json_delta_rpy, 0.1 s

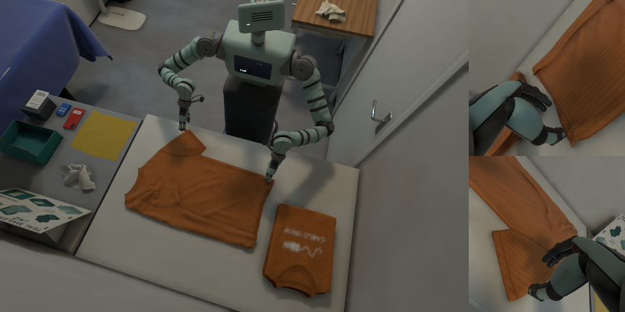R 415 -254 99, 0 0 -100, 100 0 0, 40, tips 13 13 105, 17 66 105, 3 66 106. L 548 224 99, 0 0 -100, -100 0 0, 40, tips 13 -13 104, 17 -65 105, 4 -66 105. Base. Camera 1042 201 1315, -40 -12 -91, -31 95 1

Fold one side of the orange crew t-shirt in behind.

{"right": {"position": {"x": 0.2, "y": -1.1, "z": -9.3}, "grip": 0.42, "thumb": {"thumb_x": 0.0, "thumb_y": -1.2, "thumb_z": 0.0}}, "left": {"position": {"x": -0.6, "y": 1.5, "z": -9.3}, "grip": 0.38, "thumb": {"thumb_x": 0.0, "thumb_y": 1.2, "thumb_z": 0.0}, "index": {"index_x": 0.0, "index_y": -1.2, "index_z": 0.0}}}
